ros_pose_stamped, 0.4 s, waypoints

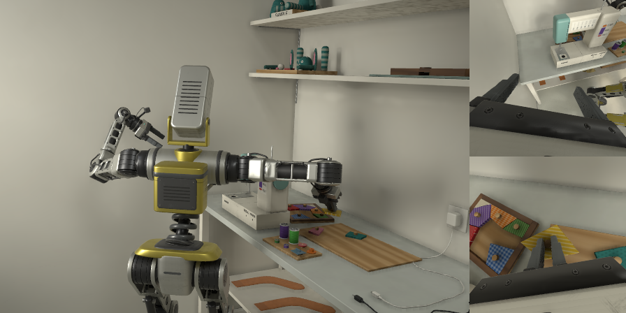R 348 -552 88, 52 -32 -79, -52 -85 0, 14. L 489 238 317, 28 -77 -57, -96 -18 -23, 110. Base. Camera -1688 -405 646, 98 13 -17, 14 -99 3
right_pose: {position: {x: 0.3484, y: -0.5518, z: 0.0881}, orientation: {x: 0.910, y: -0.257, z: 0.312, w: 0.089}}
right_gripper: {position: 0.0143}
left_pose: {position: {x: 0.4888, y: 0.2377, z: 0.3171}, orientation: {x: 0.647, y: -0.605, z: 0.414, w: 0.209}}
left_gripper: {position: 0.1100}
base: {forward: 0.0000, left: 0.0000, turn_left: 0.000}

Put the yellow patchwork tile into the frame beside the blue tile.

right_pose: {position: {x: 0.3878, y: -0.5178, z: 0.0854}, orientation: {x: 0.944, y: -0.052, z: 0.326, w: 0.016}}
right_gripper: {position: 0.0000}
base: {forward: -0.0001, left: 0.0000, turn_left: 0.000}
